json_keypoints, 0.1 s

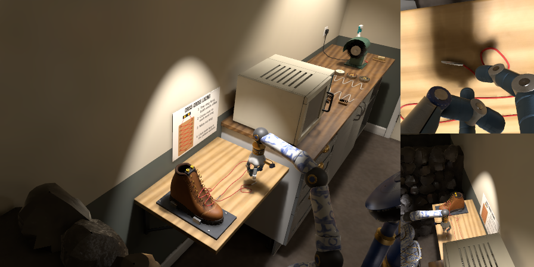R 509 -270 878, -1 -1 -100, 71 71 -1, 28, tips 0 28 103, 17 10 146, -16 10 146. Base. Camera 121 1125 2038, 38 -75 -54, -87 -48 5
{"arm": {"points": [510.1, -269.4, 998.4, 491.5, -287.3, 878.8, 525.7, -253.1, 878.1], "thumb": [0.0, 28.3, 102.6], "index": [16.7, 9.6, 146.5], "middle": [-16.5, 9.6, 146.4]}, "base": [0.0, 0.0, 0.000]}

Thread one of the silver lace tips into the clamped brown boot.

{"arm": {"points": [510.2, -269.3, 998.3, 501.7, -277.3, 878.4, 515.8, -263.1, 878.2], "thumb": [0.0, -6.7, 129.6], "index": [11.7, 6.6, 136.5], "middle": [-11.5, 6.6, 136.4]}, "base": [-0.1, 0.0, 0.000]}
